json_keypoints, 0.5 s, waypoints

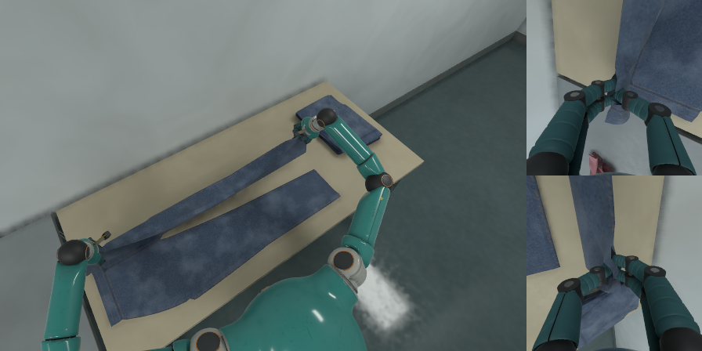R 651 -434 219, 50 5 -86, 86 7 51, 0, tips 0 -9 145, 12 5 147, -12 5 147. L 568 448 185, 42 3 -91, -87 -25 -41, 0, tips 0 7 143, 12 -3 146, -12 -3 146. Base. Camera -11 156 1195, 47 -30 -83, -50 -87 3
{"right": {"points": [590.1, -439.4, 322.4, 641.9, -434.6, 213.8, 659.1, -433.1, 223.9], "thumb": [0.0, -9.0, 144.7], "index": [11.5, 5.1, 146.7], "middle": [-11.5, 4.7, 146.9]}, "left": {"points": [517.6, 443.7, 293.8, 559.1, 445.4, 180.8, 576.6, 450.4, 189.0], "thumb": [0.0, 6.9, 143.0], "index": [11.5, -3.4, 146.3], "middle": [-11.5, -3.2, 146.2]}, "base": [0.0, 0.0, 0.000]}

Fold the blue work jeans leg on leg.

{"right": {"points": [601.6, -443.4, 322.7, 654.4, -440.6, 214.5, 671.5, -439.9, 224.7], "thumb": [0.0, 20.5, 126.2], "index": [11.5, -18.9, 132.7], "middle": [-11.5, -19.6, 132.7]}, "left": {"points": [564.3, 443.3, 294.5, 606.5, 443.9, 181.7, 624.2, 448.1, 190.1], "thumb": [0.0, -17.9, 127.2], "index": [11.5, 19.4, 132.7], "middle": [-11.5, 19.1, 133.1]}, "base": [-28.8, -21.1, 0.039]}
